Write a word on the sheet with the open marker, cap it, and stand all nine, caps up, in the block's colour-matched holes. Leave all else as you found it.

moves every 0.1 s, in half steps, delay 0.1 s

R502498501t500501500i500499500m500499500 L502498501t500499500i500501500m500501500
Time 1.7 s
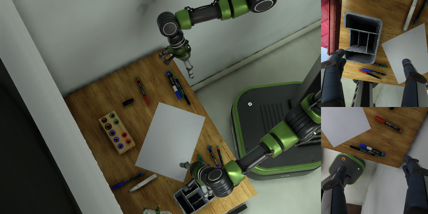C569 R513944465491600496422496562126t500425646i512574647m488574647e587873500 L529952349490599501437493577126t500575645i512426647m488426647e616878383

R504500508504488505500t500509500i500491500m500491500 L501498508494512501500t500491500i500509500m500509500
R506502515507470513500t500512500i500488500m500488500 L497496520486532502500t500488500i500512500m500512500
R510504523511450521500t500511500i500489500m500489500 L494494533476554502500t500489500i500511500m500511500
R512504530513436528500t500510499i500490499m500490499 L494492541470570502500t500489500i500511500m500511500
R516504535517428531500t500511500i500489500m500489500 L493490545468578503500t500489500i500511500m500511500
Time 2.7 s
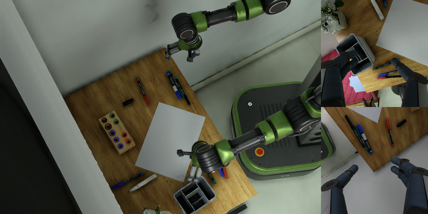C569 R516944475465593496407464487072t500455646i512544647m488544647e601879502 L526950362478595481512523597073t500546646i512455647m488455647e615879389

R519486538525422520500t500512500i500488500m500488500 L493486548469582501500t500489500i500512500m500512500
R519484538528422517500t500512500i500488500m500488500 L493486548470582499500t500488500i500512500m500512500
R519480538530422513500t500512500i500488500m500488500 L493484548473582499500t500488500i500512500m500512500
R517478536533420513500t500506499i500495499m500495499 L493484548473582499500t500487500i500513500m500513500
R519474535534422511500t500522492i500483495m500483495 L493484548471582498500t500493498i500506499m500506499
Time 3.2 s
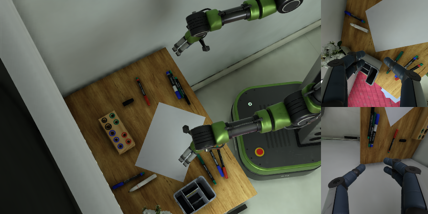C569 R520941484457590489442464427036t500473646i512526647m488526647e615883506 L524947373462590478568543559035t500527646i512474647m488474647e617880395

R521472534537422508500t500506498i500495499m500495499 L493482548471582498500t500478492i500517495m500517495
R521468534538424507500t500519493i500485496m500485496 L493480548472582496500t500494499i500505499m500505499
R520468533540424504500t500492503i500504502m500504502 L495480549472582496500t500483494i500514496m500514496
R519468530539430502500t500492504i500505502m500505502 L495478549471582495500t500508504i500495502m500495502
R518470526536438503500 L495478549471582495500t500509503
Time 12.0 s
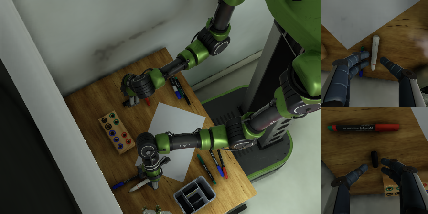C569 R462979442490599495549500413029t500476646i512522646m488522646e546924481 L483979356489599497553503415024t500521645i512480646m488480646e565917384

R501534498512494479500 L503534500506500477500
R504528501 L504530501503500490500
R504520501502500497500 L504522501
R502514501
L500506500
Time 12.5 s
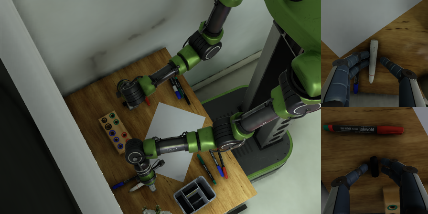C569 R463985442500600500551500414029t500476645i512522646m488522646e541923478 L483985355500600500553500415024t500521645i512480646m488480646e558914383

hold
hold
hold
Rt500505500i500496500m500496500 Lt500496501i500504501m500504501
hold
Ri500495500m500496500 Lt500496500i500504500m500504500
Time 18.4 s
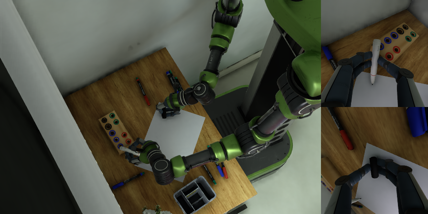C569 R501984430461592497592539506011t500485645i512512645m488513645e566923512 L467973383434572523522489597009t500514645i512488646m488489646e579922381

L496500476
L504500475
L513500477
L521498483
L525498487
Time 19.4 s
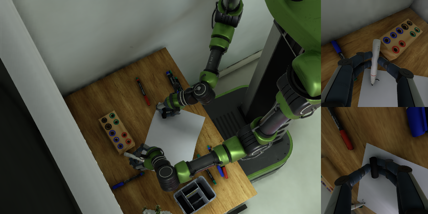C569 R501984430461592498592539506011t500485644i512512645m488513645e566923512 L472973378434572523522489597009t500514645i512488646m488489646e584923381

L504498524
L501492518
L498484516
L484482533
L469486557
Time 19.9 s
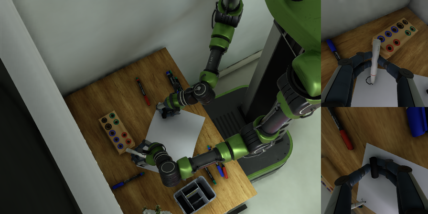C569 R501984430461592498592539506011t500485644i512512645m488513645e566923512 L473972382434572523522489597009t500514645i512488646m488489646e585924383

L469496552
L484504530
L497512508
L503514500
L502512491
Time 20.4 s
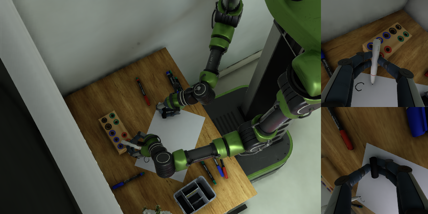C569 R501984430461592497592539506011t500485644i512512645m488513645e566923512 L468971389434572523522489597009t500514645i512488646m488489646e583923384

L502504484
L508500481
L516500479
L524500483
L527500488
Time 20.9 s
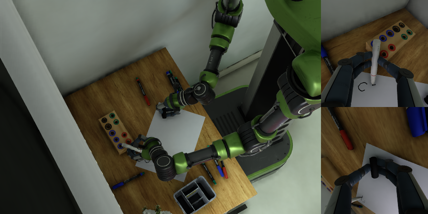C569 R501984430461592497592539506011t500485644i512512645m488513645e566923512 L470973386434572523522489597009t500514645i512488646m488489646e584923383

L528500497
L528500504
L523500510
L518500516
L508498522
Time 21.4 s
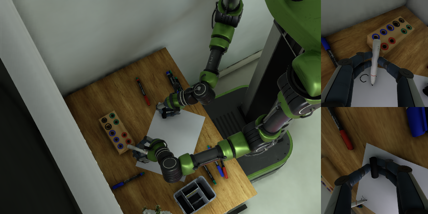C569 R501984430461592497592539506011t500485644i512512645m488513645e566923512 L475973385434572523522489597009t500514645i512488646m488489646e589924384

L502498524
L492500524
L484500521
L478500516
L475498509
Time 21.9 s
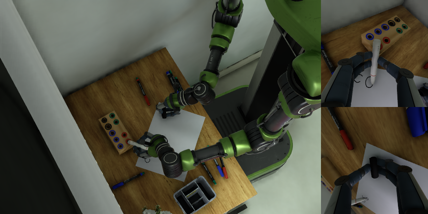C569 R501984430461592498592539506011t500485644i512512645m488513645e566923512 L474973390434572523522489597009t500514645i512488646m488489646e588924385

L476498502
L477498494
L481500488
L488498483
L494490485
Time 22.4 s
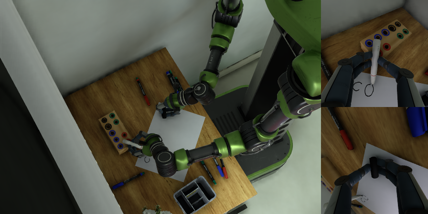C569 R501984430461592497592539506011t500485644i512512645m488513645e566923512 L469973390434572523522489597009t500514645i512488646m488489646e583923384

L498484493
L500484500
hold
hold
hold
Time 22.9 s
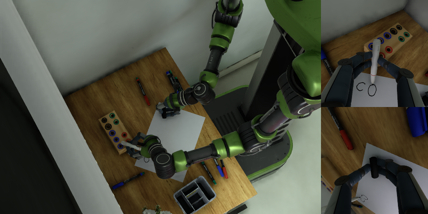C569 R501984430461592498592539506011t500485644i512512645m488513645e566923512 L468971388434572523522489597009t500514645i512488646m488489646e583923383

L514498534
L522496563
L522500563
L511504534
L505512509
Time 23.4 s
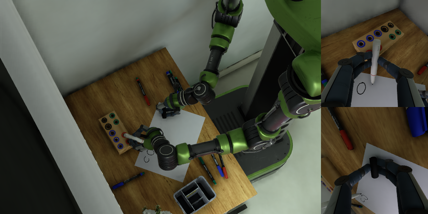C569 R501984430461592497592539506011t500485644i512512645m488513645e566923512 L471971397434572523522490597009t500514645i512488646m488489646e588924386

L501514498500500500500
L502510491
L502506484
L507504478
L513502477
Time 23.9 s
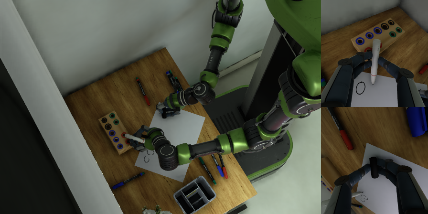C569 R501984430461592497592539506011t500485644i512512645m488513645e566923512 L472973395434572523522490597009t500515645i512489646m488489645e588924386

L520500480
L525498487
L528500497
L528500504
L523500510
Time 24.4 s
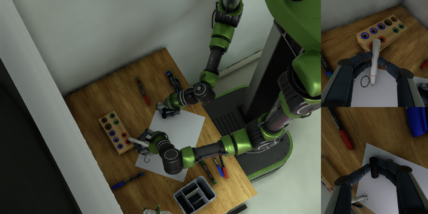C569 R501984430461592497592539506011t500485644i512512645m488513645e566923512 L476973393434572523522490597009t500515645i512489646m488489646e592925386

L518500516t500477489i500521490
L508498522
L502498524
L494500523
L487500520
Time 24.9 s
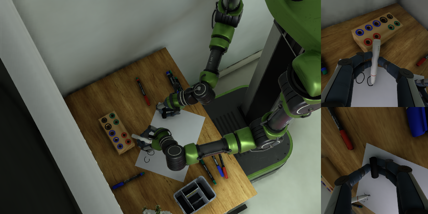C569 R501984430461592497592539506011t500485644i512512645m488513645e566923512 L478973396434572523522490597009t500515645i512489646m488489646e594925387

L478500516
L474498510
L473498502
L477498494
L483500486
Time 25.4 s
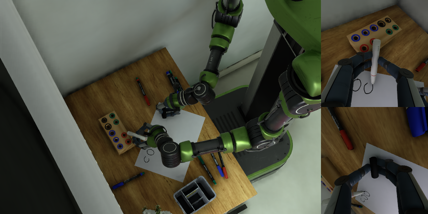C569 R501984430461592498592539506011t500485644i512512645m488513645e566923512 L473973399434572523522490597009t500515645i512489646m488489646e590925387

L486498482
L494492485
L500484497
L508482522
L516488545
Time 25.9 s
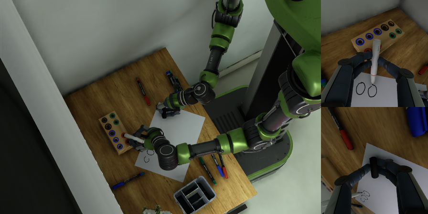C569 R501984430461592498592539506011t500485644i512512645m488513645e566923512 L471971396434572523522490597009t500515645i512489646m488489646e587924386

L515498542
L509504525
L502510507
L504514501
L512510497
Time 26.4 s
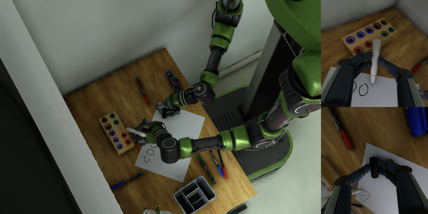C569 R501984430461592498592539506011t500485644i512512645m488513645e566923512 L473972402434572523522490597009t500515645i512489646m488489646e590925387

L521506493
L527500491
L531500489
L531498489
L530500491
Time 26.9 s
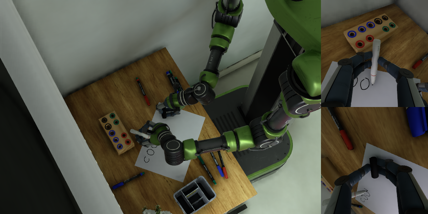C569 R501984430461592497592539506011t500485644i512512645m488513645e566923512 L478973401434572523522490597009t500515645i512489646m488489646e595925388

hold
L510500500
L505500509
L509500517
L510500526
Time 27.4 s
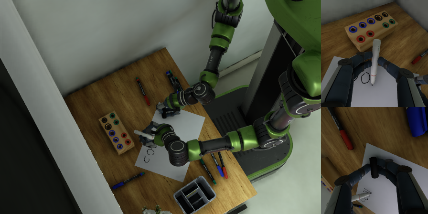C569 R501984430461592498592539506011t500485644i512512645m488513645e566923512 L481973401434572523522490597009t500515645i512489646m488489646e598926388

L512498527
L507490521
L504484511
hold
L502492501
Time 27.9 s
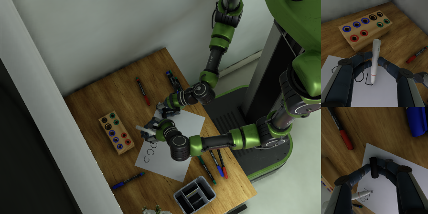C569 R501984430461592497592539506011t500485644i512512645m488513645e566923512 L482971405434572523522490597009t500515645i512489646m488489646e600926389

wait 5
L501500498
hold
hold
L500498500
hold
Li500521489m500519491
L502498501t500478490
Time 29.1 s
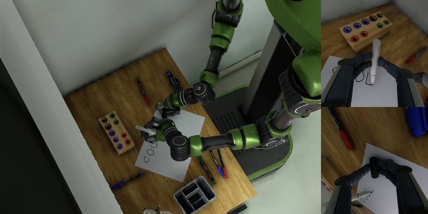C569 R501984430461592498592539506011t500485644i512512645m488513645e566923512 L482971405434572523522490597009t500515645i512489646m488489646e600926389

Rt500523489i500483493m500484493 L502488501t500479491i500520490m500518492
Rt500522490i500484493m500484494 L502478501502498497500t500480491i500519490m500517492
Rt500521490m500485494 L500474503515486481500i500519491
L499480507530472462500t500480492i500518491m500516493
Ri500485494 L500488510539462447500t500481492
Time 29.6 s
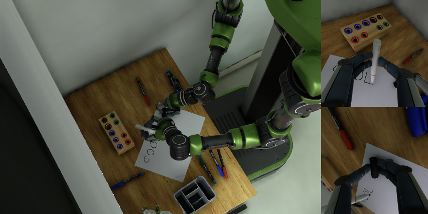C569 R501984430461592497592539506011t500484644i512512645m488513645e566923512 L482968405440576524514481597009t500515645i512489646m488489646e598926389

R500502503 L500494513543460442500
R502492501 L500498513543460442500
R500480503500500503500t500520491m500486495 L501502516543460442500
R498462503510496510500 L502504517541460441500
R494448508519490518500 L504506518542460439500
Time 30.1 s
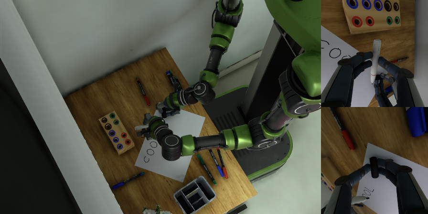C569 R501981430459591498591541507011t500485644i512513646m488514646e566923513 L483968408468587536471454584009t500515645i512489646m488489646e591925388

R486434512532484530500 L505508519541460438500
R479426517543480539500 L504508518540460440500
R474420520550478547500 L505510519540462440500
R472418523553480549500 L505510519540462440500
R470420525555482550500 L504512521540462440500i500517492
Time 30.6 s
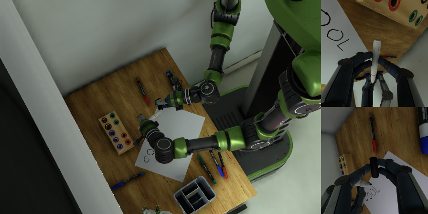C569 R496965434435574517574557534011t500485644i512513646m488514646e564923514 L484970413494582557428457555009t500515645i512489646m488489646e584924386

R472424523557484550500 L504512521540460440500
R474432520560486550500 L503512522540460440500
R476442517560486550500 L503512522540460440500
R481456511563486546500 L501514521538462441500
R485472503559486541500 L500516520533466447500
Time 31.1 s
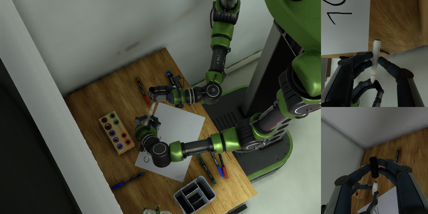C569 R489950439412534533547557568011t500485644i512513646m488514646e564922515 L485972418508560579403486520009t500515645i512489646m488489646e580923385

R491494495543492529500 L500522513523478464500
R495512491 L501526508
R500514490 L503520502
hold
L503502500500500500500
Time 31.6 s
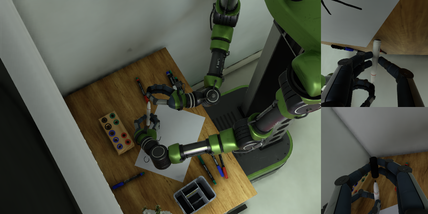C569 R487950437407515534538548580011t500485644i512513646m488514646e564923512 L484977420508551586400500510009t500515645i512489646m488489646e578922385

R502500501
hold
L500498500
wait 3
R504504495499500502500
R503512490498500503500 L503498502
